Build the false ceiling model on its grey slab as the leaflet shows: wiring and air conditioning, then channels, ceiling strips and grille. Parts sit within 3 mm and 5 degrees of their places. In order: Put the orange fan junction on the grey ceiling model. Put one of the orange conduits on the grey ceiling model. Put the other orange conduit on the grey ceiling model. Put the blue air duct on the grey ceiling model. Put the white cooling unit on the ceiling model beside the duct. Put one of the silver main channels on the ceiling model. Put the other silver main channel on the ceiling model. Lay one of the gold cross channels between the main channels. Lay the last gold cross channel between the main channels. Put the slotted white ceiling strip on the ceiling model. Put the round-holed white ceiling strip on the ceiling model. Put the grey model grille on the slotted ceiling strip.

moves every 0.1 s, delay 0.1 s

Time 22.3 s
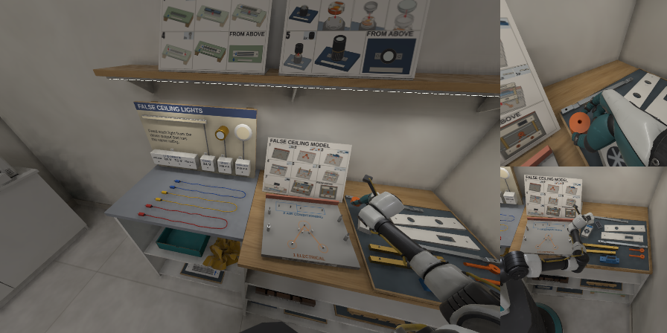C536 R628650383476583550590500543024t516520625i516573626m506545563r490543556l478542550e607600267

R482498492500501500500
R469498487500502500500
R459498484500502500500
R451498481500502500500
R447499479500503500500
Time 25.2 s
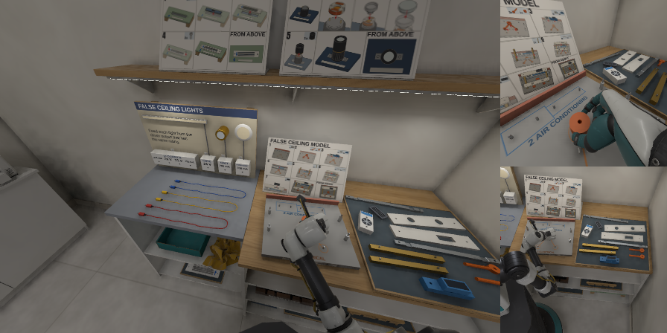C536 R562654358483584552595500531024t516520625i516573626m506545563r490543556l478542550e562637249

R497506499
R499508499
R499508499
R499507499
R499504500
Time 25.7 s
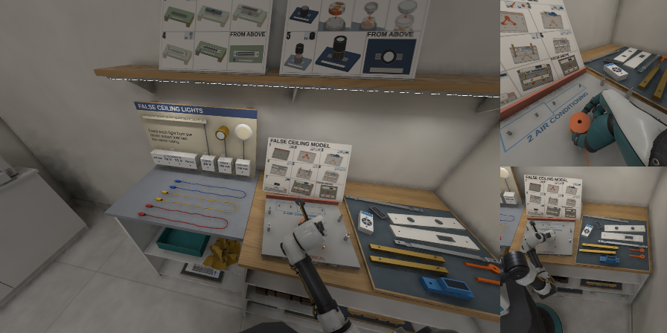C536 R562658358482583553595500531024t516520625i516573626m506545563r490543556l478542550e561638248

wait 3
Rt500508499i500492499
R499498500t499500500i500499500
R499497500t500498500i500502500
R499495500t500496500i500504500
R499489500t500493500i500507500m500499503r500499502l500499501
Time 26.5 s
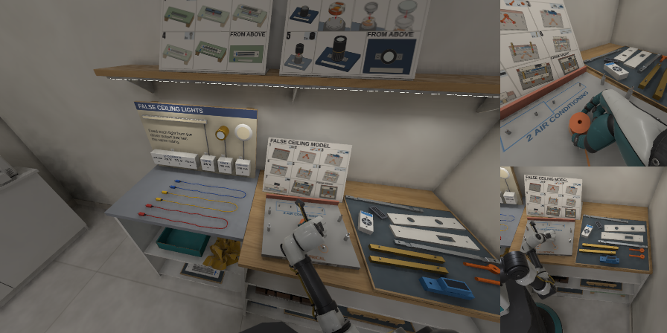C536 R562658358482583553595500531027t515518625i515575626m506545563r490543556l478542550e561638247

R502482499m500499507r500498506l501497503
R514477497500504499500t500497500i500503500m500498507r500499504l500498504
R529479494499508499500m500500506r500497504l501499506
R543487492499513499500m500500505r500499505l501499505
R552494491499516500500
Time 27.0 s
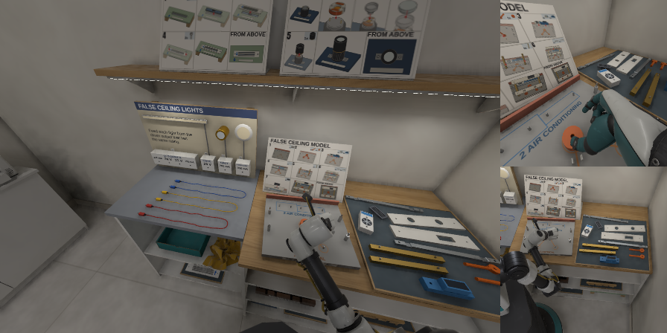C536 R572650356488583554598500522034t515513625i515581626m506543572r490539562l479539557e573634250

R556498491499518500500l500500502
R556499492499519500500m500500501r500500502
R556500492499519499500l500500501
R555500492499519499500
R556499492499520500500
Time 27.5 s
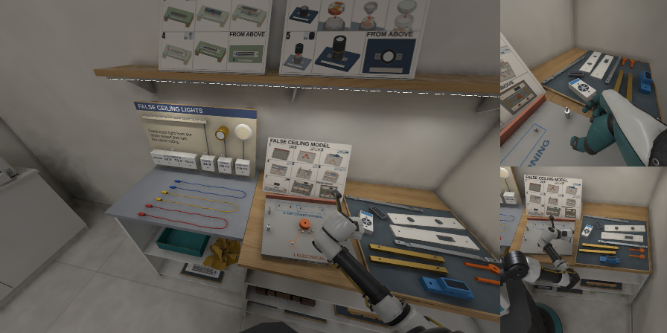C536 R598650352504584554600500494034t515513625i515581626m506543574r490540566l479539559e593621251

R556499492498520500500
R556500493498519500500
R556500492499519500500
R556499492499519501500
R556498491499518501500
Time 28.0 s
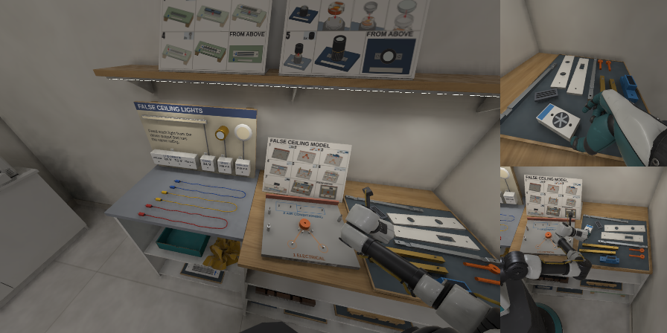C536 R630651348521585548591501458034t515513625i515581626m506543574r490540566l479539559e612597258

R556497491499517501500
R556497490499516500500
R556495489499514500500
R555495488499512500500
R552494488499510500500
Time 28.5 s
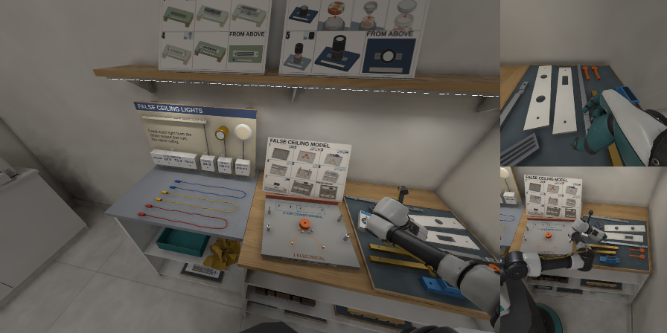C536 R659651343532586540577501436034t515513625i515581626m506543574r490540566l479539559e615587263

R546493488499508500500
R535493490499505500500
R524494492499503499500
R511496494
hold
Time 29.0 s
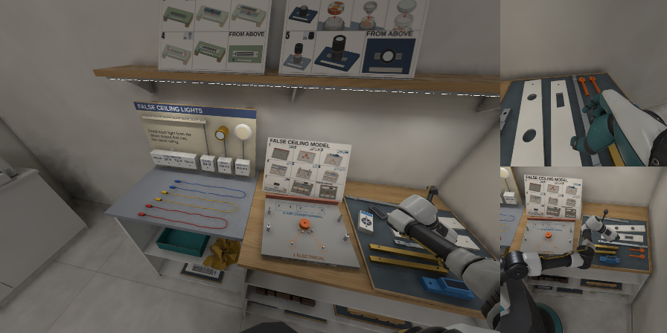C536 R675649339535587535571500430034t515513625i515581626m506543574r490540566l479539559e614588265

R499497498
hold
hold
B500498498
B500491492
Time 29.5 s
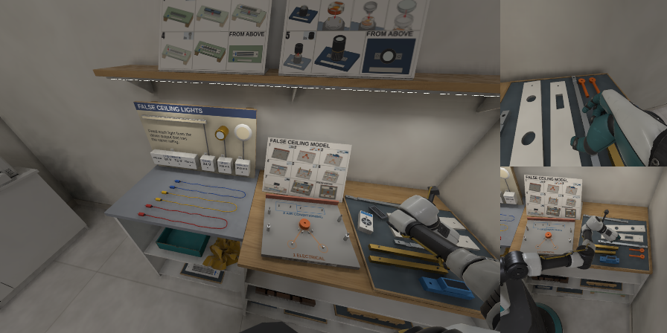C536 R676649339535587535571500430034t515513625i515581626m506543574r490540566l479539559e614588265

B500481484
B500471477
B500465472
B499462470
B499462469
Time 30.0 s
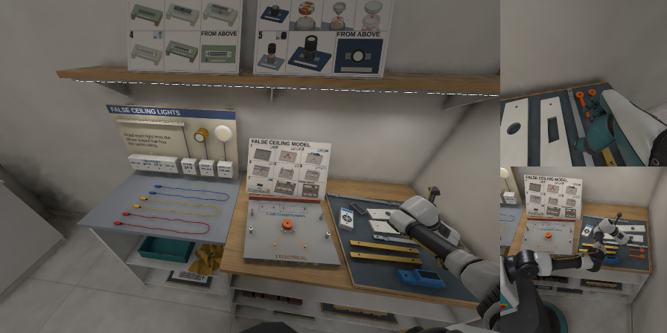C536 R676650339535587535571500430034t515513625i515581626m506543574r490540566l479539559e611589266

B499465471
B500471475
B500479483
B500489491
hold
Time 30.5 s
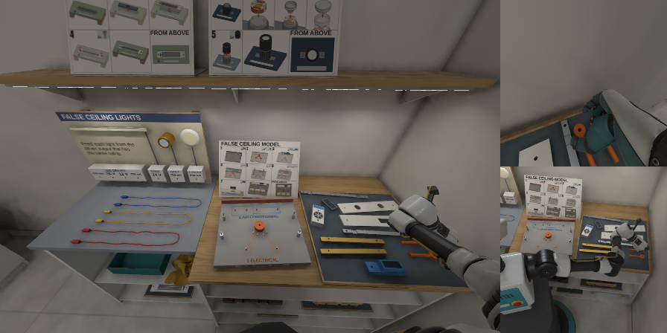C536 R674650339535587535571500430034t515513625i515581626m506543574r490540566l479539559e613587264

hold
hold
hold
hold
hold
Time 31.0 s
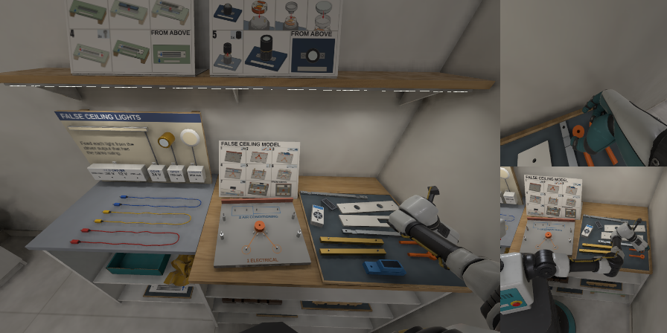C536 R676649339535587535571500430034t515513625i515581626m506543574r490540566l479539559e614588265

hold
hold
hold
hold
R499498498t500501500i500499500
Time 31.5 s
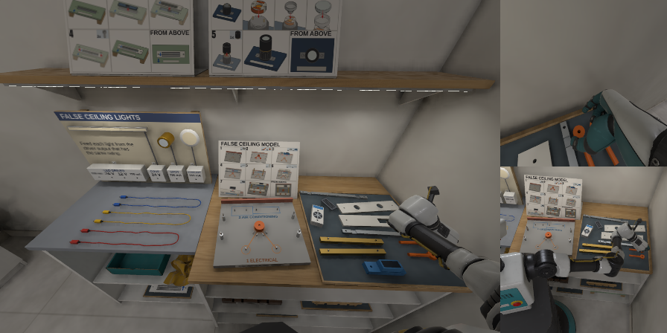C536 R676649339535587535571500430034t515513625i515581626m506543574r490540566l479539559e614588265

R499501498t500505500i500495500
R500504497
R500506497t500505499i500495499
R499506498t500501499
R499503499t500505499i500494499m500500499r500501499
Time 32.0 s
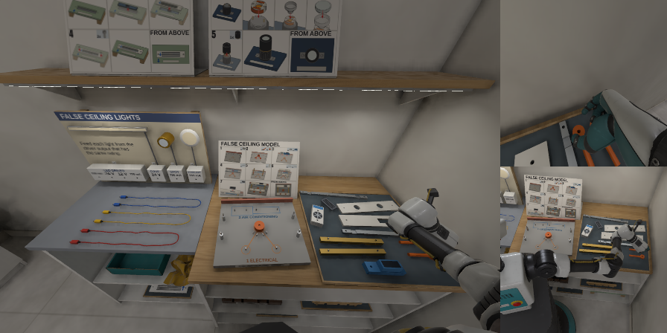C536 R676652338535587535571500430026t515518624i515575625m506543574r490540566l479539559e613590265

Rt500502500i500499500m500500501r500501500
Rt500504500i500496500m500500499
Rt500499500i500501500m500500501
Rt500499500
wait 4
R498497498
R498497497
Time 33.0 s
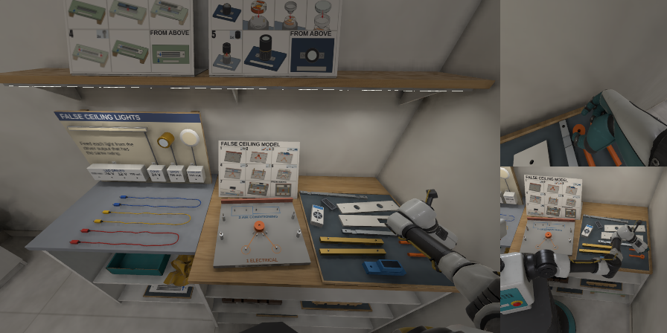C536 R676653338535587535571500430023t515520624i515573625m506543575r490541566l479539559e612592265

hold
hold
hold
R499503499
R499510499
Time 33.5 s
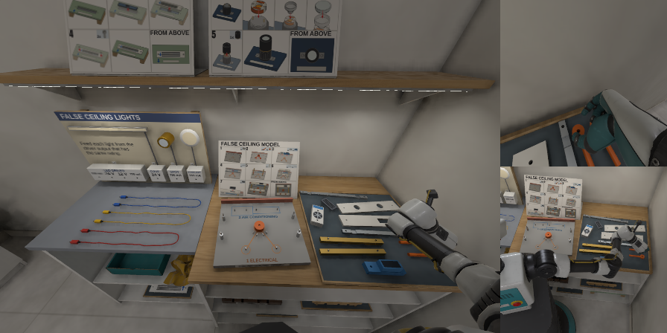C536 R676653338535587536571500430023t515520624i515573625m506543575r490541566l479539559e612592265

R499514499
R499513499
R498510499
R498508499
R499507499
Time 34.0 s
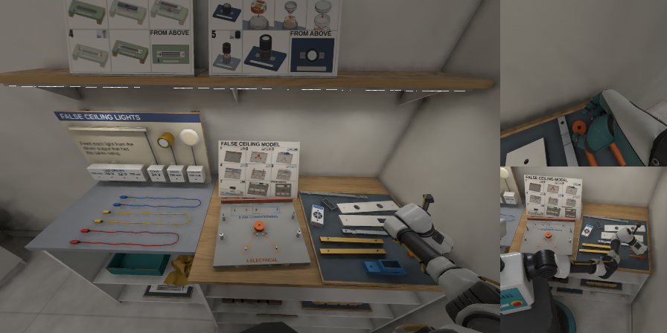C536 R676659338535587535571500430023t515520624i515573625m506543575r490541566l479539559e608599266

R498507499
hold
R498500499
R499498498
hold
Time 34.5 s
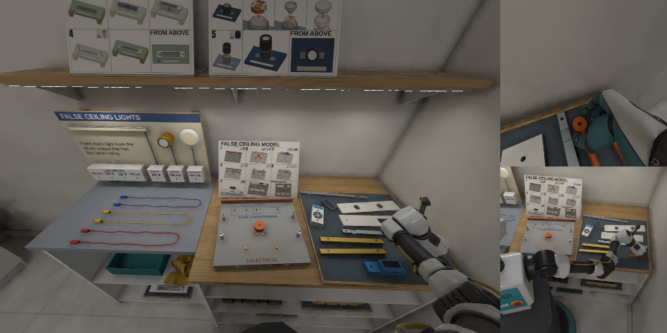C536 R676662338535587535571500430023t516520624i515573625m506543575r490541566l479539559e605602268

Rt499500500
R500498499
hold
Rt499501501
hold
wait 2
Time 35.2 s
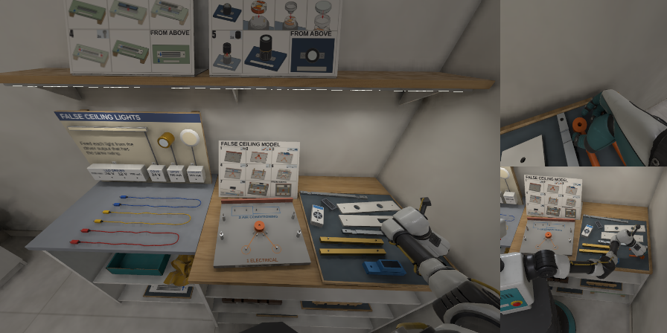C536 R677662338535587536571500430023t515520625i515573625m506543575r490541566l479539559e606602268

hold
hold
Rt499501499
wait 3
Rt500505500i500496500
hold
hold
Rt500505500i500497500
Ri500497500
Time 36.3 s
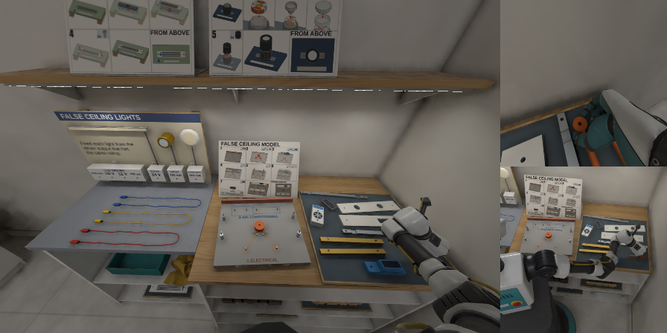C536 R676662338535587536571500430018t516523625i516569625m506543574r490541566l479539559e606602268

Rt499505500i499497501
Rt499505500i499497501
Rt499506500i500495500
Rt499503499
Rt500509497i501491497m500500498r500500499l500500499
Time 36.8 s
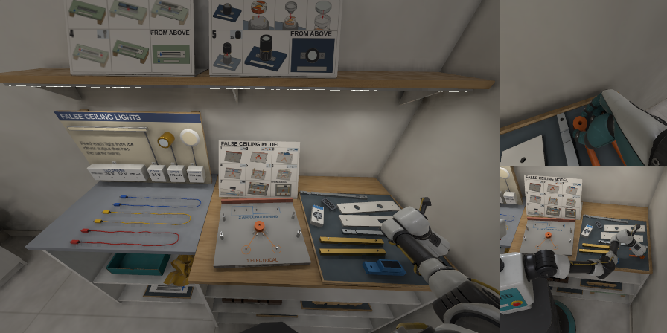C536 R677662338535587536571500430014t516526625i515567626m506543575r490541566l479539559e606602268

Rt500514496i502486496m500500497r500500497l501500497
Rt501517495i502485495m500500497
Rm500500497r499500497
Rt501516496m500500497r499500497l501500497
Rt500514497i502488497m500500497
Rt500516496i502487496m500500497r500500497
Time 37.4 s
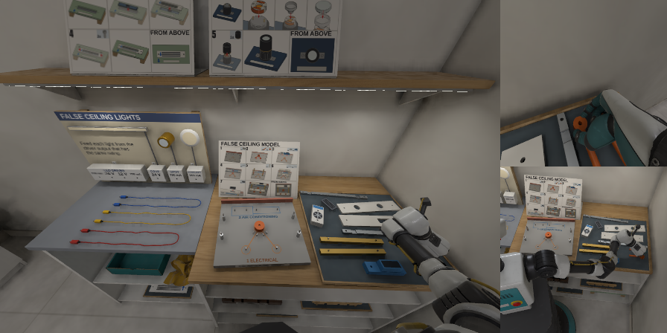C536 R676662338535587536571500430013t516526624i515565625m506543570r490540562l479539556e605602268

Rm500500497r500501497l500500498
Ri502486496m500500497
R498493499m500500497r500501497l500501498
R498484499500499500500
R492474504500496500500t501514497i502488497m500501498r500501498l500501499
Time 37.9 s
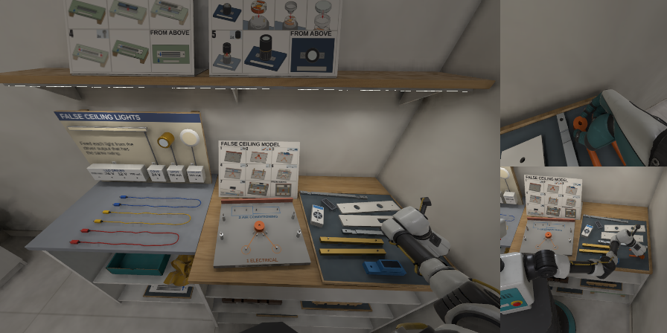C536 R676660338535587536571500430013t515526624i515565625m507544565r490541557l479540552e607600266

R481469510499491500500t501509498i501492498m500501498l500501499
R467474517498487501500t501508498i501493498m500501499r500501500l500501500
R457485522497482501500t501509498i501491498l500501500
R452493525497480501500t502511497i502489497r500501500l500501500
R452496524497479501500t501509498i501491498
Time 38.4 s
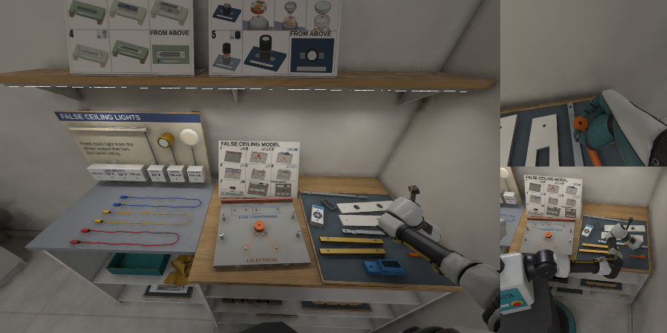C536 R660652347526588540586498449014t515527624i515566626m507545563r490542557l478541551e614589263

R452497523498479501500t501507498i501493498
R452497522498479501500t501508499i501492498m500500501l501500501
R452497520498479501500t501507499i501493498r500500501
R452496518499479502500
R453496517499479502500m500500501
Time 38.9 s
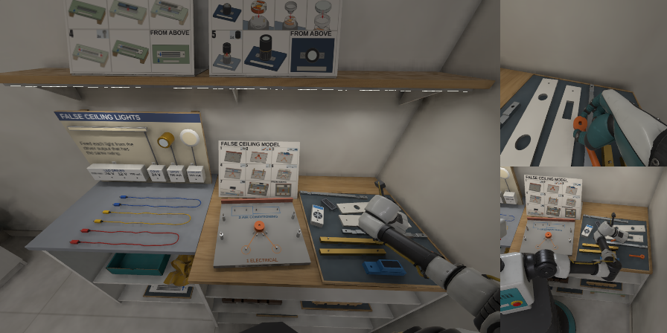C536 R636651358509590543598499482014t516526625i515566625m507545564r490543557l479541552e612594262

R453496515499479502500
R454496514499479502500
R455495512499479502500
R456495510500479502500
R457495508500479502500
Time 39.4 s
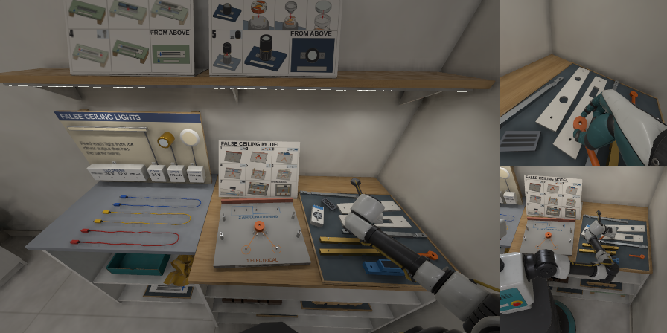C536 R613649365491591541598501518014t516526625i515566625m507544565r490543558l479541552e610598261

R458496506499479503500
R459495504499479503500
R459495503499479503500
R460495501499479503500t500509498i501491498
R462495500499479503500t500508498i501493498
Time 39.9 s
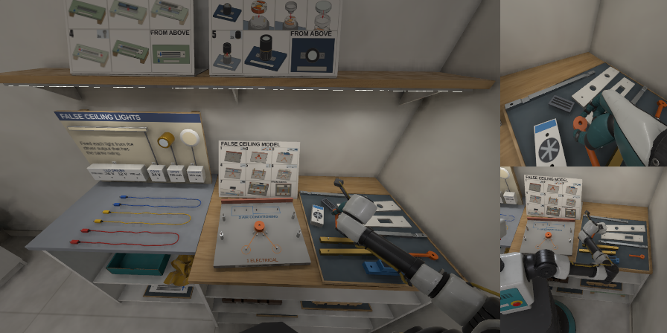C536 R592648366473590533585506552014t516526625i515566625m507544565r490543558l479541552e610599260

R463495498499479503500
R465495497499480503500t501509498i501491498
R465495495498479503500t501507499i501493499m500500499
R467496493498479503500t501508498i501492498
R468496492498479503500i501492498m499500500
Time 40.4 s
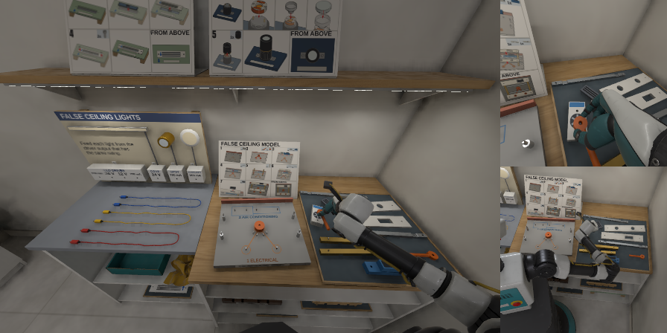C536 R576646364461590520564511576014t515527625i515566625m507545564r490543558l479541552e611597260

R469496491499479503500t501509498i502490498
R470496490499479503500t501511497i502489497m500500499r499500499l500500499
R472496489498479502500t501512497i502488497
R473496488498479502500t501514496i501486496
R475497488499479502500t502515496i502485496r500500499
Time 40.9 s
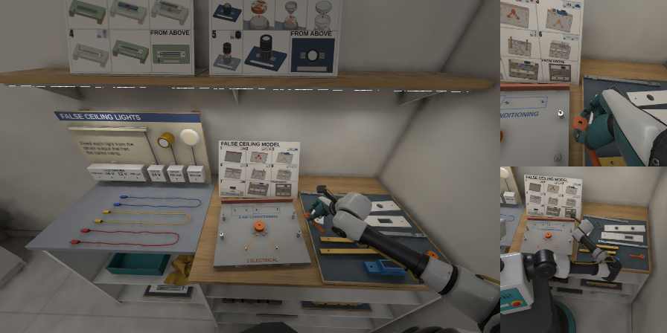C536 R560645358453588500529516594013t516527624i515566625m506544563r490543557l478541551e613592262

R476497487499480502500
R477498486499479502500t501515496m500501500
R479498485499479502500t500510498i501489497r500501499
R480498485499479501500t500506499i501493499
R480498484499479501500t501508498i501491498m500500501r500500501
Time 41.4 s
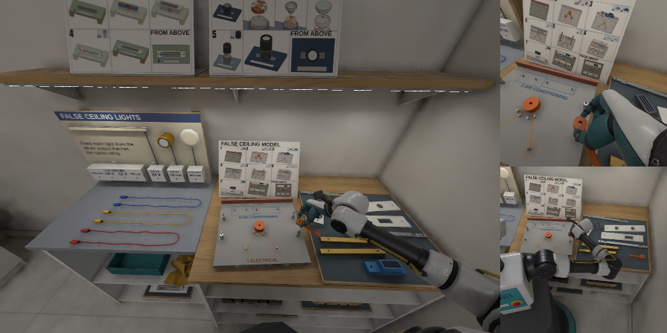C536 R550644350454587482494517598014t515526624i515566625m507545563r490543556l478541551e613591263

R481499484500479501500t501507498i501493498r500500501
R483499484500479501500r500499501l500500501
R484500483500479501500
R484500483500479501500m500499501
R485501483501479502500
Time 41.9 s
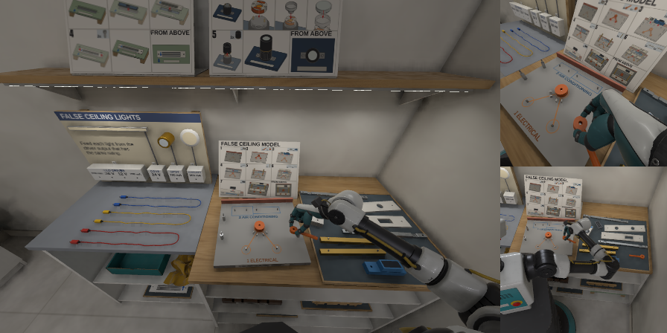C536 R542645341462586466459517590014t516526624i515566625m507545564r490542557l478541552e610597265

R487501483501479502500r500500501
R488501483501479501500m500500501
R488501483501479501500l501500501
R489501483501480502500
R490502483501480502500
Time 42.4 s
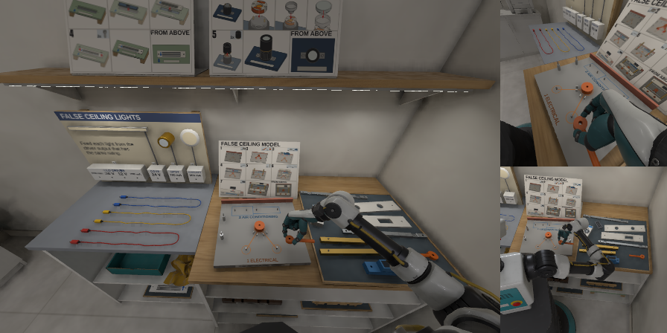C536 R537646333473586456430514570014t516526624i515566625m507544565r490542558l478541553e604605266

R491502483502479502500
R491502483502479503500
R493502483501479503500
R493503484501480503500
R493503484501480503500
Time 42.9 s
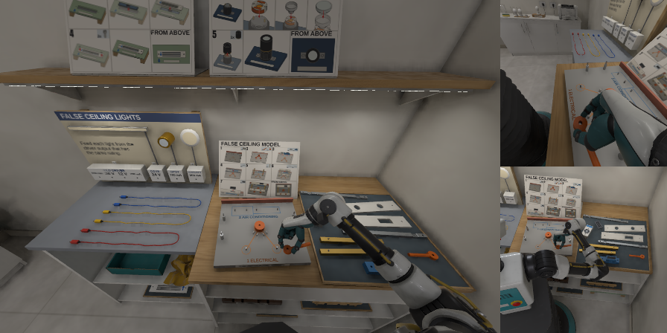C536 R534648324486586451409508541014t516526624i515566625m507544565r490542558l479541553e597613268

R493503484501480504500
R495503484501480504500
R496503485501481504500
R496503488501484503500
R497502491501488503500
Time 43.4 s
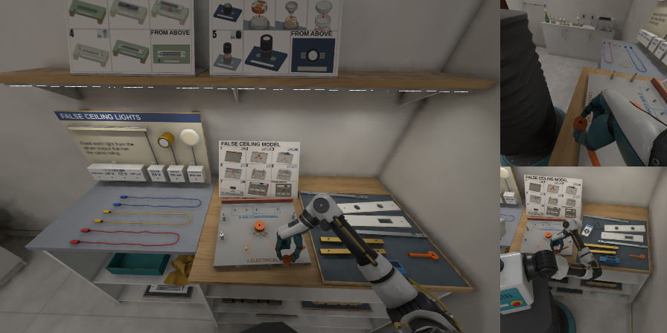C536 R532650317495587450401502512014t516526624i515566625m507544565r490542558l479541553e590619269

R498500494500493502500
R499499497
hold
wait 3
R499500500
hold
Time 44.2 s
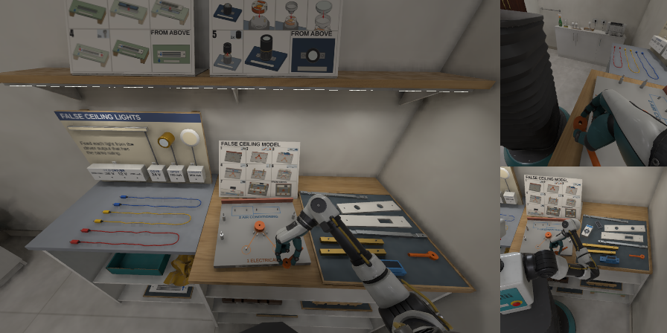C536 R532651316498587450400499504014t516526624i515566625m507544565r490542558l479541553e587621269

hold
hold
B500500501
B500500509
B500499525
B501499542
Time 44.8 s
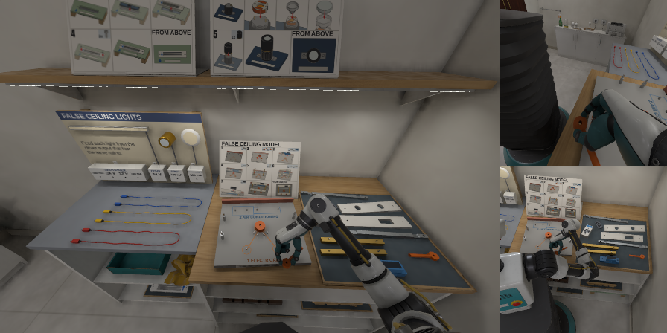C536 R532651316498587450400499504014t516526624i515566625m507544565r490542558l479541553e587621269

B501499554
R499499501 B501499562
B501499565
B501499563
B500499553
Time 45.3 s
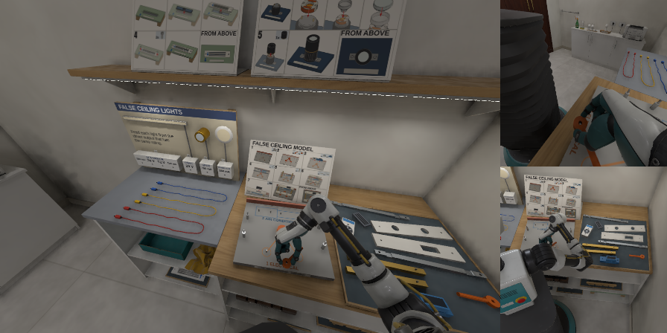C536 R532651316498586450400499504014t516526624i515566625m507544565r490542558l479541553e586621271

B500499542
B500499525
hold
hold
hold
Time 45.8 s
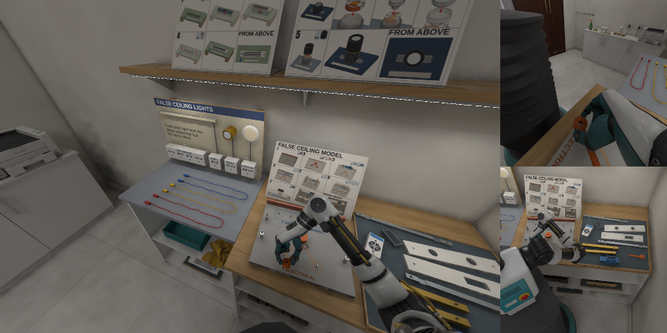C536 R532651316498586450400499504014t516526624i515566625m507544565r490542558l479541553e587621269

hold
hold
R499499506
R499499514
R499500523
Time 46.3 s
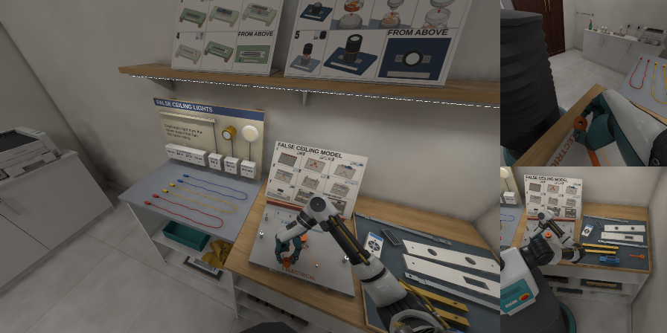C536 R532651318498586450400499504014t516526624i515566625m507544565r490542558l479541553e585622271

R498501527500499499500
R498506520
R499510509t500509499i501491498r500500499
R500508501t500507499i501492498
R500503499501500500500
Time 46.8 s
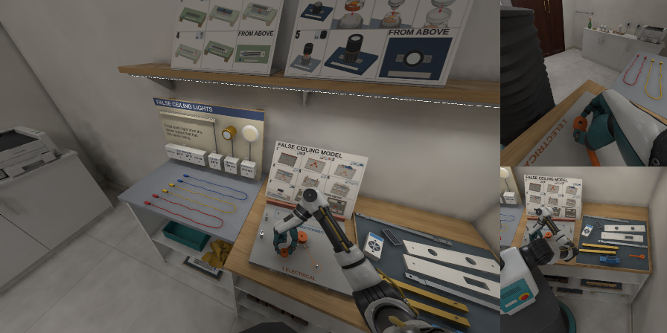C536 R532655326499586449400500503014t515526624i515566625m507544565r490542558l479541553e576624276

hold
hold
R499498499
hold
R499498499
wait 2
R499499499501501499500
R499500499502501497500
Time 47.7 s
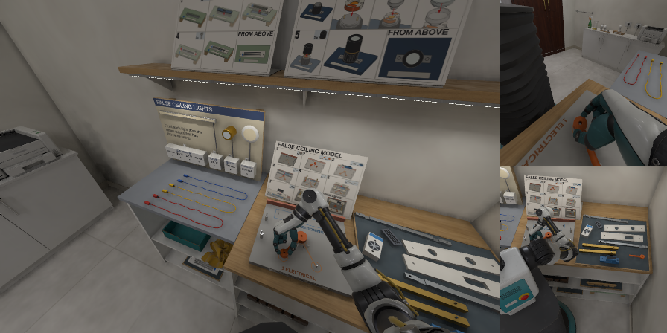C536 R532655326499587450400500503014t515526624i515566625m507544565r490542558l479541553e576624276

R499503499502501497500
R499506499502500498500
R499509499
R500510499
R499507499
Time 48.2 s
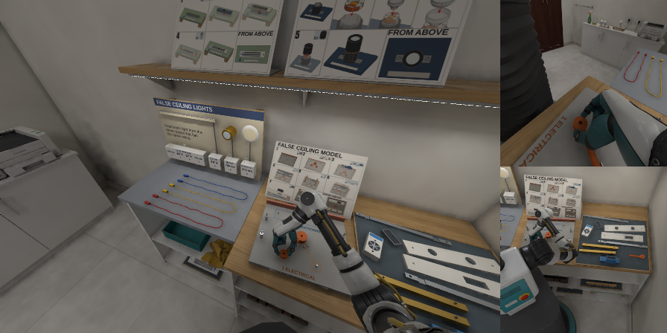C536 R532658326501588453400503504014t515526625i515566625m507544565r490542558l479541553e575626275

R499502499
Rt501509498
Rt501511498i501492499m500500499l500500499
Rt501512497i501490498m500501499r500501499
Rt501513497i502489497m500501498
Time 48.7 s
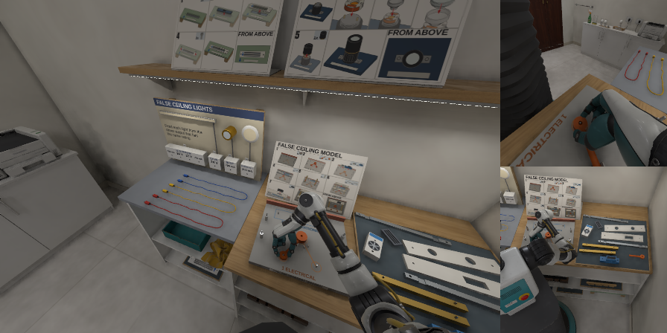C536 R532659326501588453400503504014t515526625i515565625m507544565r490542557l478541552e574626275

Rt501515496i502487496r500501499l500500499
Rt501507499i501494499
R500499499t500499500i499500500m500499501r500499500l500500501
R500498499t500498500i500503500r500499501l500500501
Rt500496500i500505500
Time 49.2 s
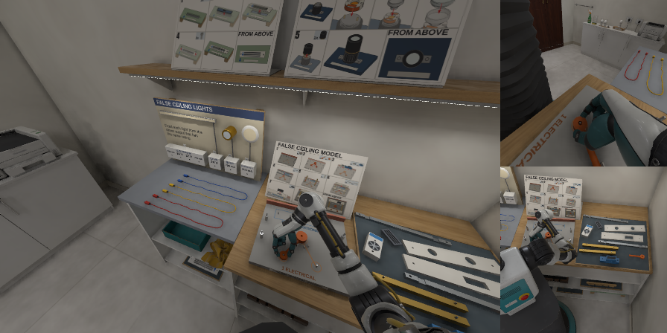C536 R532659326501588453400503504015t515525625i515565625m507545563r490543557l478541551e574626275

R499495499t500494500i500507500m500500502r500499502l500500501
R499490499t500496500i500507500m500500506r500500503l501498503
R499483499t500498500i500504500r500499504l500499502
R499477499i500501500m500500506l501498504
R500476499m500500505l501498503
